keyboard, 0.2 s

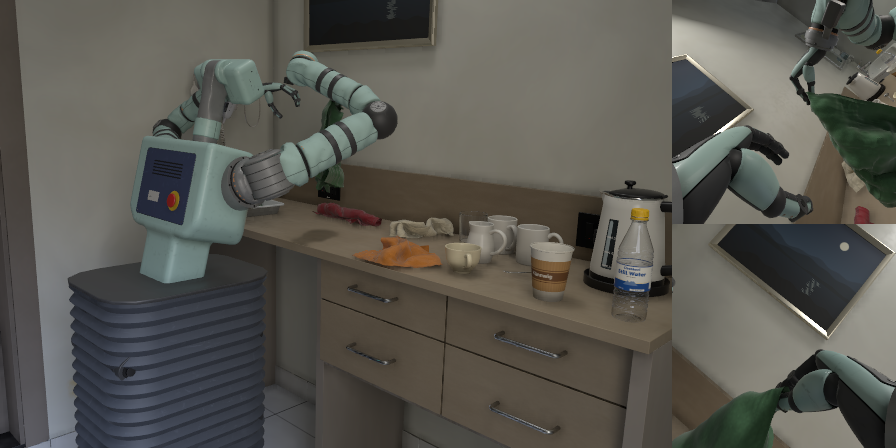R 8 18 1892, 29 81 52, 59 -57 57, 0, tips 12 34 106, 17 41 105, 5 40 107. L -148 46 2005, 56 83 2, -82 56 7, 51, tips 13 -8 105, 17 -71 105, 3 -72 105. Base. Camera 1259, 0 20 98, 100 -2 0

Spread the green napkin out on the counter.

R> d1 f1 w4 L> a4 f12 s5 i4 e2 j1 x6 index 0 1 0 middle 0 1 0
